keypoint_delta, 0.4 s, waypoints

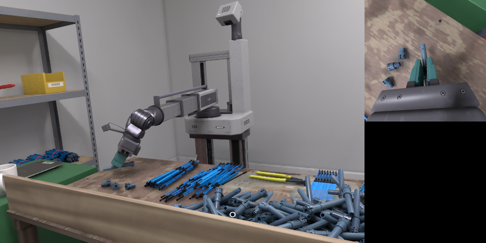R -268 316 1098, -57 82 -12, -21 -1 98, 11. Base. Camera 378, -1 16 99, 100 8 0

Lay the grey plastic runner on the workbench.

R500540500499500504501500495 B500500500
